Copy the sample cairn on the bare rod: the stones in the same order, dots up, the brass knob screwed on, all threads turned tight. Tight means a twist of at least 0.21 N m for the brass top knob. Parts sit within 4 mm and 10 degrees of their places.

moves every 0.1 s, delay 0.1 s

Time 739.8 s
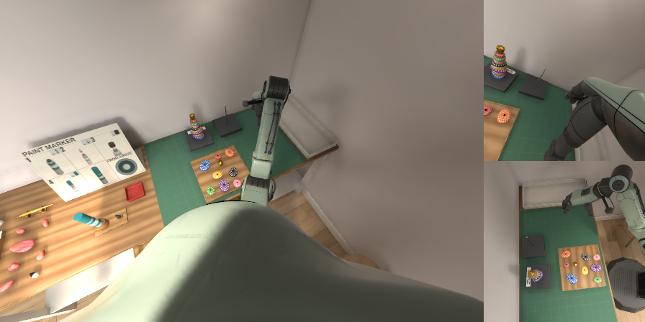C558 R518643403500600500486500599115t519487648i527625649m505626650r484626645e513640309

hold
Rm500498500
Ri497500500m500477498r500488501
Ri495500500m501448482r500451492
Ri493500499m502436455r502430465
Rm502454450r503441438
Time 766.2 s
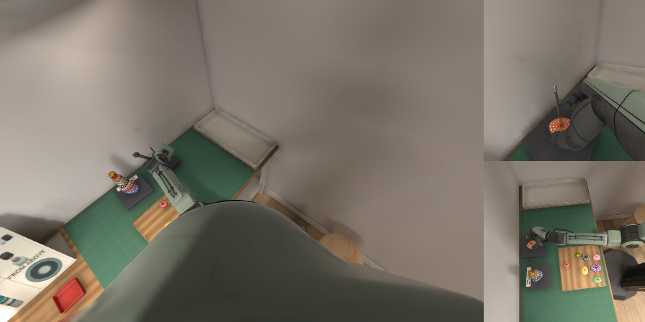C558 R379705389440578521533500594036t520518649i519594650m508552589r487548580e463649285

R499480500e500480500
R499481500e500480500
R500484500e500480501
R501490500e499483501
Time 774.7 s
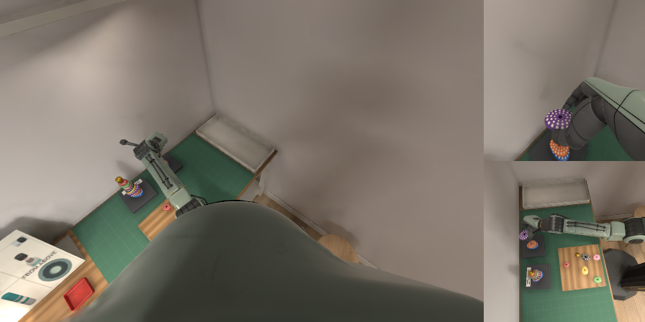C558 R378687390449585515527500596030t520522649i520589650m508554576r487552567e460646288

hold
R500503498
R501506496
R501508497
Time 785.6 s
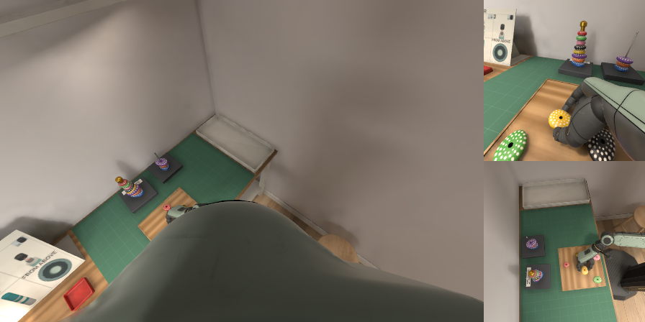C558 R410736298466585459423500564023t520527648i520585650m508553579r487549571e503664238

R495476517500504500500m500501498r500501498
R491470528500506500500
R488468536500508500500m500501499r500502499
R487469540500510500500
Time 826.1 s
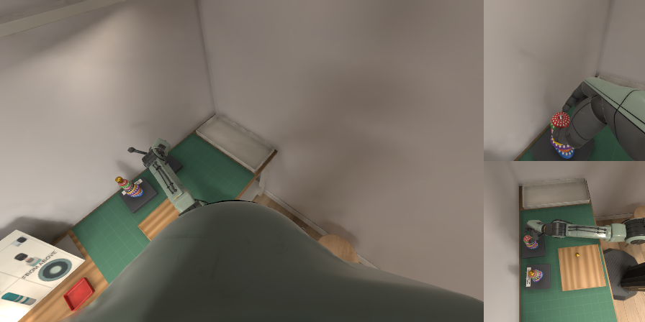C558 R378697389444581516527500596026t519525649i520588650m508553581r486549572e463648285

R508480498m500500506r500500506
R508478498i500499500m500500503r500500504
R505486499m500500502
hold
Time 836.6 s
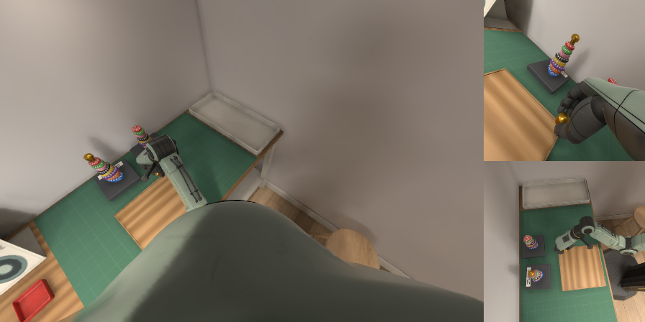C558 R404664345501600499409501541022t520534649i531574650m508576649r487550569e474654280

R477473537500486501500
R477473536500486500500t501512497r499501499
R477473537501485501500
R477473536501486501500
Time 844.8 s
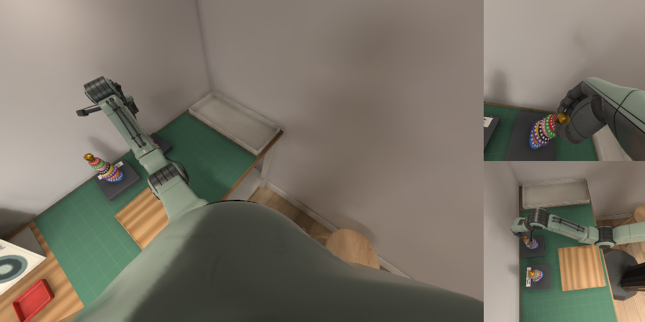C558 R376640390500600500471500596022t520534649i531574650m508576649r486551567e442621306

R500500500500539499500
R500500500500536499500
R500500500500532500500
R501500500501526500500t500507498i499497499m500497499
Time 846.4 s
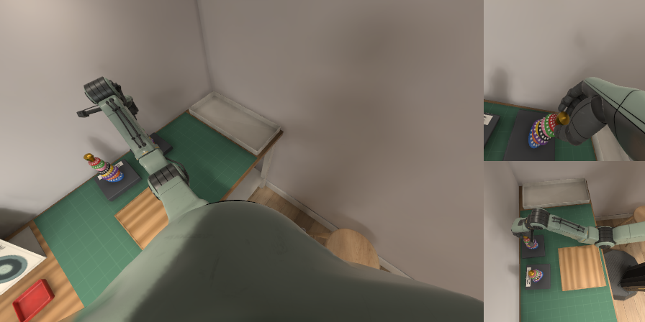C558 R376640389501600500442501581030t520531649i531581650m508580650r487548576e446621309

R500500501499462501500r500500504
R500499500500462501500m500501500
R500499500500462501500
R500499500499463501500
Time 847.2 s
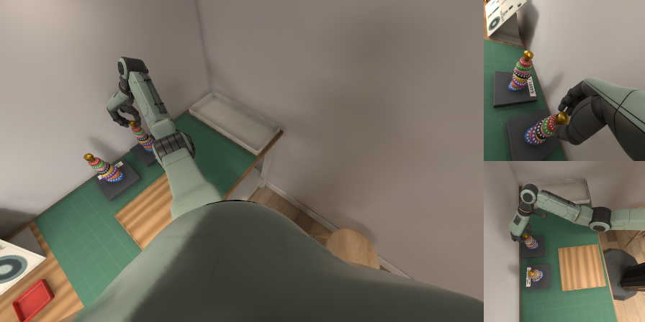C558 R376640390500600500400500490030t520532649i531580650m508581650r487548579e450600326

R500499500500491500500
R500500500500500500500i499494500m500495500
R500500499500508500500i499499500m500495500
R500500499500516500500m500495500
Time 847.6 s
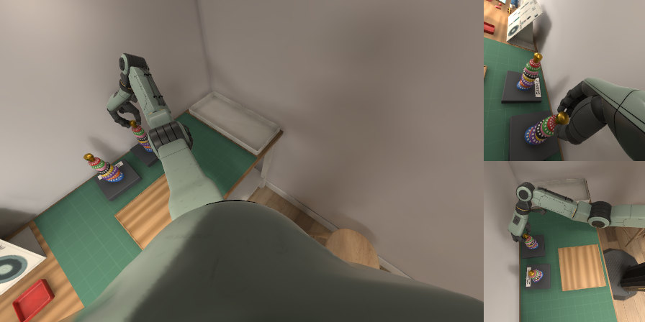C558 R376640390500600500401500488025t519531649i531575651m508575650r487548579e449599326

R500500500500521500500t500504499i500496499m500499499
R501500500500526500500t501509498i500494498m499498498r500500498
R501500500500532500500t502513497i499492498m499496497r500500496
R500500500500535500500m500495498
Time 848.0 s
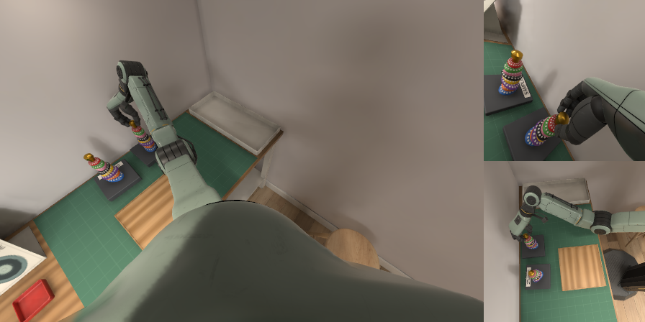C558 R376640390500600500404500528022t518533648i531575650m508575649r487548578e451613319

R500500499500536500500m500495498r500500496
R500500499500537500500r500500497
R499500499501538499500i499492498r500500497
R499500499501539499500r500501497
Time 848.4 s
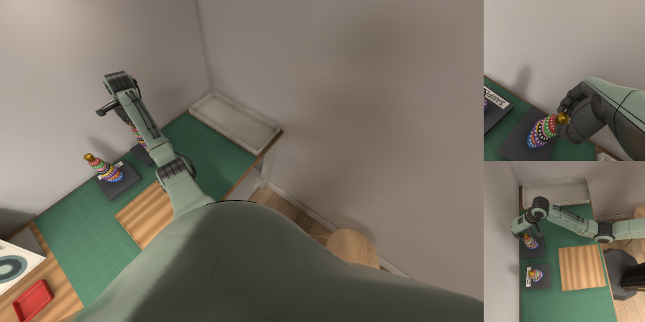C558 R376640390499600500435500576022t518533648i531574650m508574649r487548573e447621310

R499500500500538499500
R499500500500538499500t504511498r500501497
R499500499500538499500
R499499499500538499500m500496499r500501497
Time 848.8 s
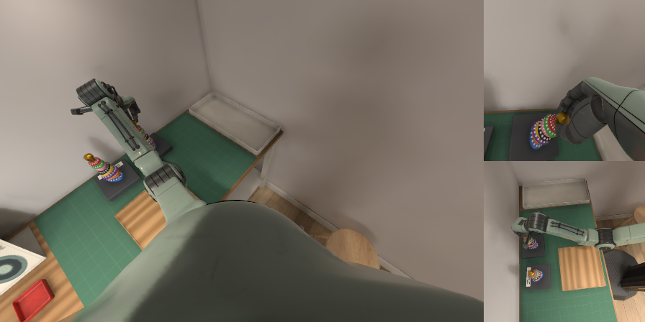C558 R376640390499600500489500599022t519533649i531574650m508574649r487550570e439619305

R499500499500536498500
R498500499500532498500i498493498r500501499
R498499499500524499500t502505499i499497499m500498499
R499499500500515499500t500499500i501500500m500500499r500499501
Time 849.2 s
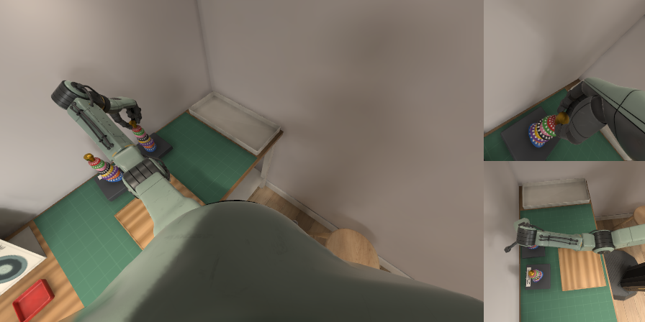C558 R376640390499600500536500593022t518533649i531574651m508574650r487551568e431609305

R499499500500508499500i501500500r500499501
Ri500501500m500501500
Rt501500500i499502500m500501500
Rt501499500i499502500m500502500
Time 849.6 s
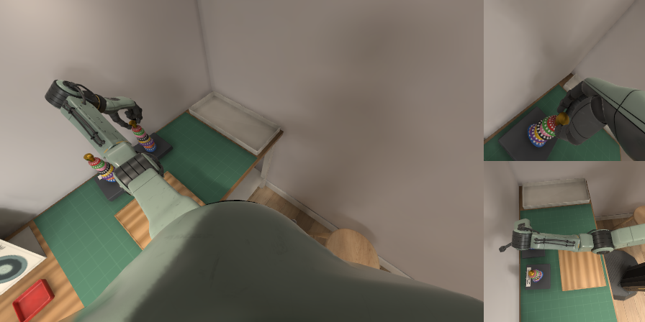C558 R376640390500600501543499590025t518531649i531576651m508576649r487550569e429606305

Rt501496500i500503500m500504500
R500501499500499500500
R500501500500495500500t500499500i500503500r500500502
R500500500500490500500t500502500i500503500r500499506
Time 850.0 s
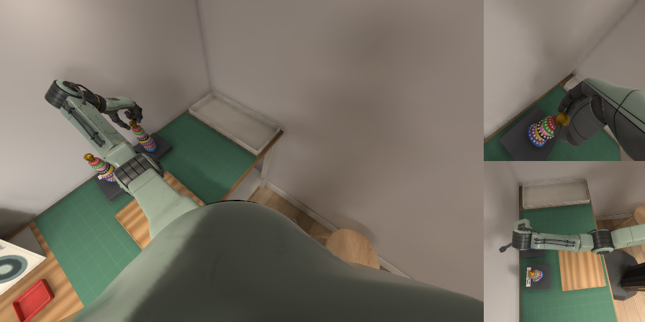C558 R376640389500600500539499592032t519528649i531579651m508580649r487550569e430607305

R500500500500482500500t500503500r500499507
R501501500499473500500i500501499r500499507
R501500500499467500500m500501500r500500505
R501499501500464501500t500501500r500500503
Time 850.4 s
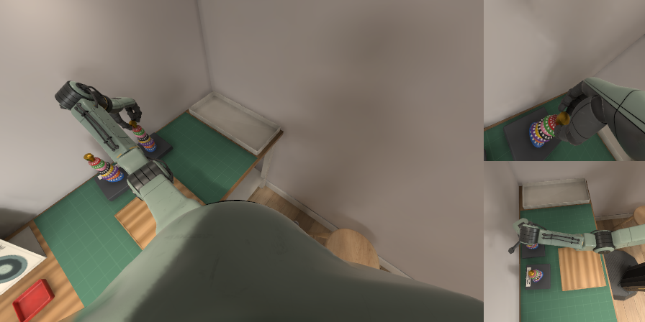C558 R376640389501600500502500600031t519531649i531581650m508580649r487548578e436616304

R501500501500462501500
R501500500500461501500r500500501
R500500500500462501500
R500500501500462501500
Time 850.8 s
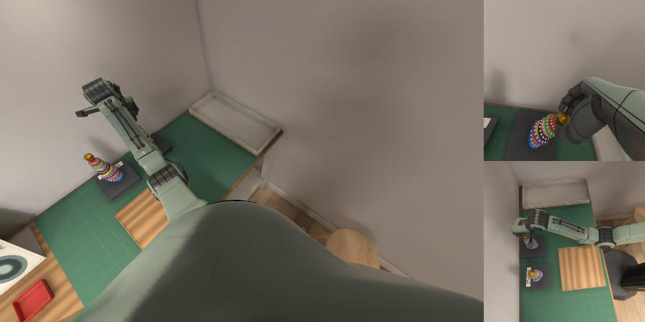C558 R376640389501600501446500584030t519531649i531581650m508581650r487549579e445622308

R501500501499461500500
R501500500499462500500
R500499500499463501500
R500500500499463501500
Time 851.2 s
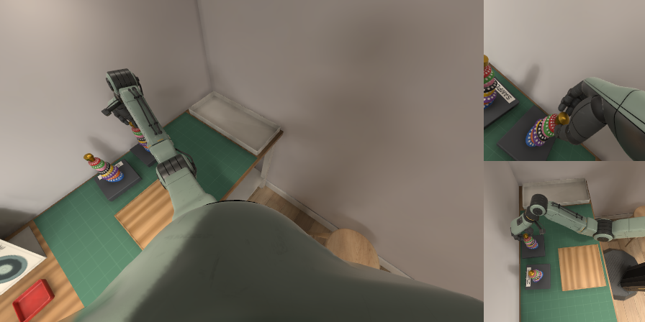C558 R376640389501600501408500540031t519531649i531581650m508581650r487549580e450616316

R501499501499464501500
R501499501499469501500
R500499500499475501500t500502500
R500500500499481500500t500505500i499496500m500496500
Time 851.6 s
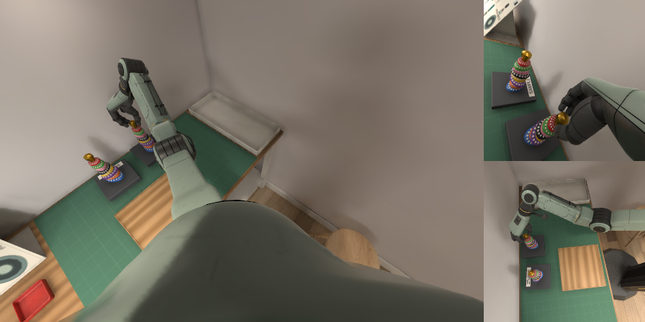C558 R376640389500600501400500493030t519531649i531581650m508581650r487549580e450602325

R500499500499488500500t500506500
R500499500500497500500t500500499i500496500m500496500
R500500500500505500500t500500499i500496500m500496500
R499500500500514500500i500501500m500496500
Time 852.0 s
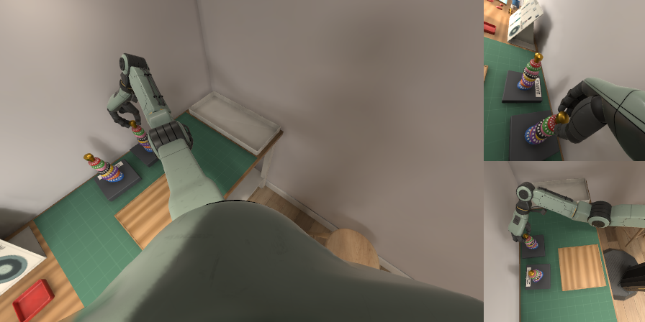C558 R376640390500600500401500486025t519532649i531577650m508577650r487549580e449598327

R500500500500520500500i499500500m500501500
R500500499500525500500t501506499i500498499m500500499r500500499
R500500499500530500500t501510498i500495499m500498499r500500497
R500500499500534500500t501512497i500494498m500495498r500500496
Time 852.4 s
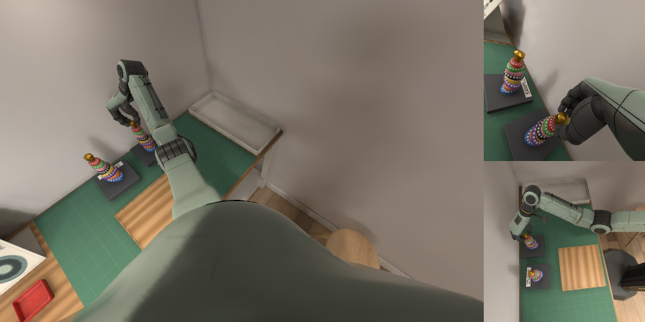C558 R376640390500600500403500524024t519533648i531576650m508576649r487549578e450612319

R499500499500536500500i499495499
R499500500500537500500t503511498i499495499r500500497
R499500500500538499500r500500497
R499500500501539499500r500500497
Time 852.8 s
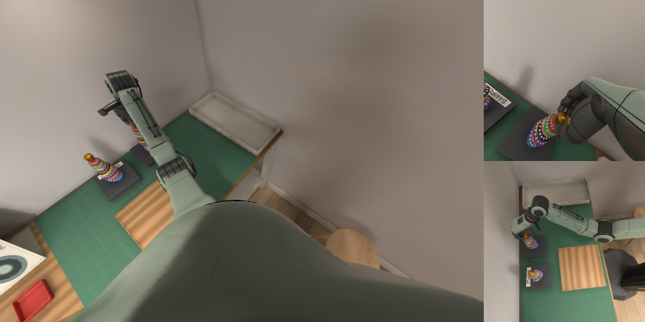C558 R376640390500600499431500572022t518534648i531576650m508575649r487549574e448621311

R499500500501539499500r500501497
R499500500500539499500r500501497
R499500500500538499500
R498500500501538499500r500501497
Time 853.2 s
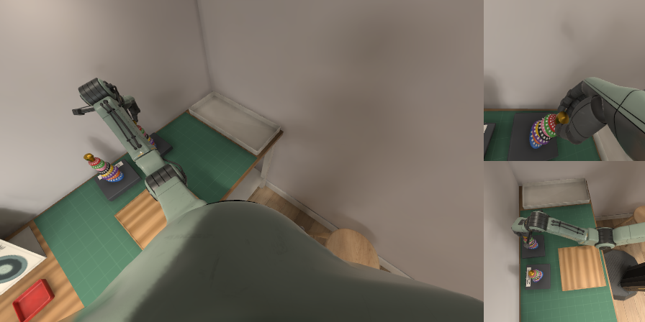C558 R376640390499600499484501599022t518534648i531576650m508575649r487550570e440620305

R498500500501537499500
R499500500500533499500
R499500500500527499500t503507498i499497499m500497499
R499500500500519499500t500501500i500499500m500499500r500500501
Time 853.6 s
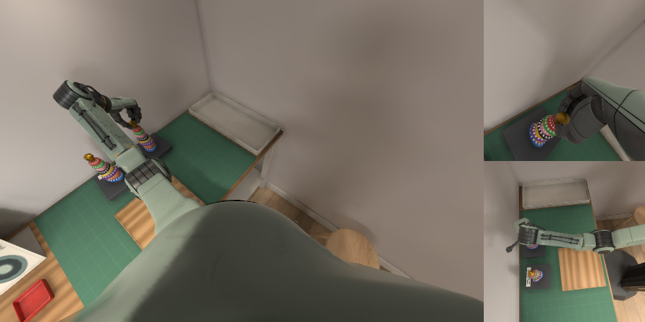C558 R376640389499600500533500594022t518534648i531575650m508575649r487550568e432610305

R499500500500509499500t500499500i500501500m500501500
R499500500500499499500
R499500500500490499500t501499500i500501500m500501500
R500500500500480499500t501499500i500501500m500501500
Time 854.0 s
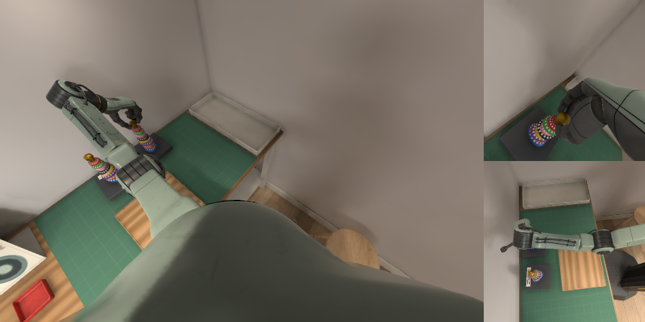C558 R376640389500600500534500594026t518532649i531577650m508577649r487550569e431609305

R500501500500471500500t501498500i500502500m500502500
R501500500500466500500t500498500m500502499
R501500500500463500500t500499500
R501500501499462501500t500501500i500502500m500501500r500499504
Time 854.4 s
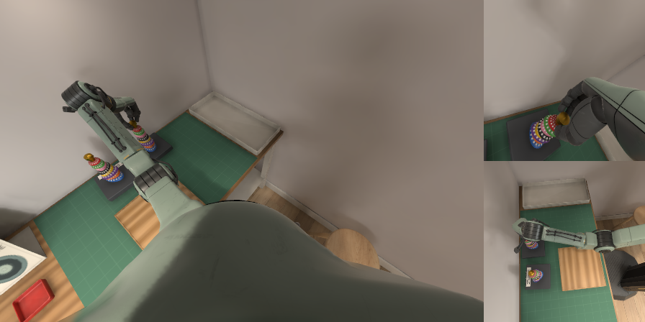C558 R376640389501600501485499599029t518530649i531579650m508579649r487550569e439619305

R500500500499461501500t501501500m500501501r500499506
R500500500500461501500r500498507
R501500500499462501500r500499506
R501500501499462501500
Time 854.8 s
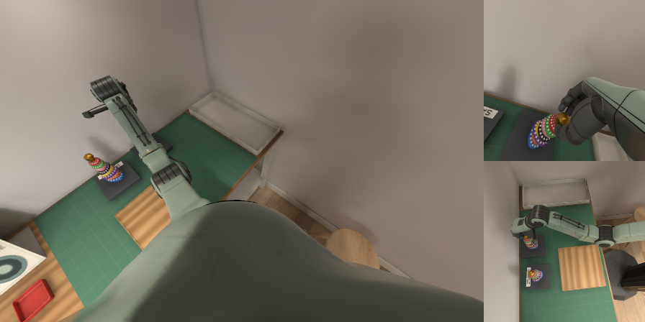C558 R376640389501600501432500573030t519531649i531580650m508580650r487548577e447621310

R501500501499462501500
R501500501499462501500r500500501
R500500501499463500500
R500500500499466500500
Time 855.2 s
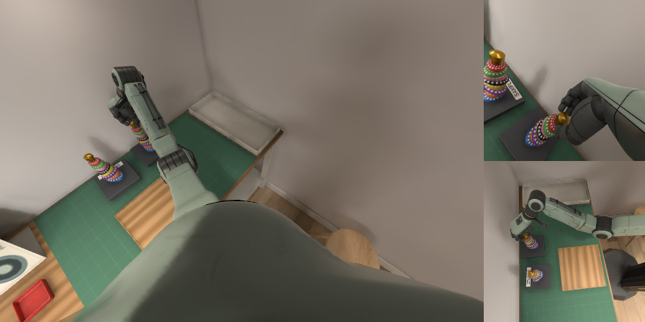C558 R376640390501600501403501523030t519531649i531580650m508580650r487548579e450612319

R500499500499471501500
R501499500499475501500t500502500i500498500m500499500
R501499500499482500500t500501500i500495500m500495500
R500499500499489500500
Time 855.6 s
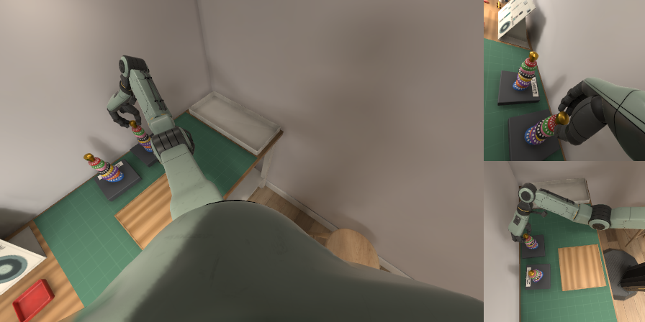C558 R376640390500600500401500485028t519532649i531578650m508579650r487548579e449597327

R500499500500495500500i500495500m500495500
Ri499500500m500495500
Ri499499500m500499500
Rt501505499i499497499m500499499
Rt501509498i500495498m500497498r500500497
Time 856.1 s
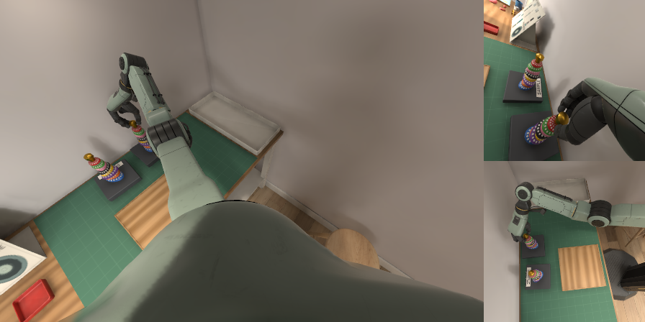C558 R376640390500600500402500481025t519532649i530576650m508575650r487548579e449594328

R500500500500504500500r500500496
R500500500500509500500i500495499m500496499
R500499499500515501500r500500497
R500499499500521500500r500500497
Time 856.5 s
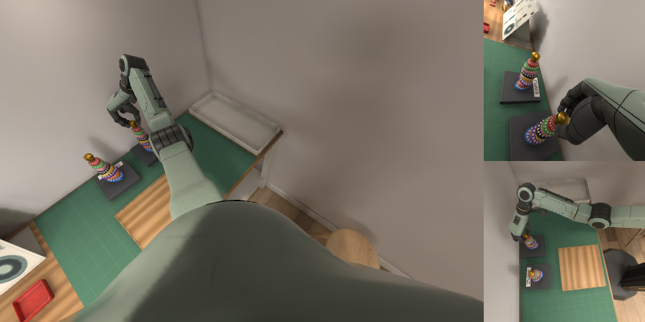C558 R376640390500600500400500494023t519533648i531575650m509575650r487548575e450602325

R500500500500526500500t501508499r500500497
R500500500500531500500t502509498i499495499m499495498r500501497
R500500499500534500500t502511498r500501497
R500500499500536500500i498494498r500501497
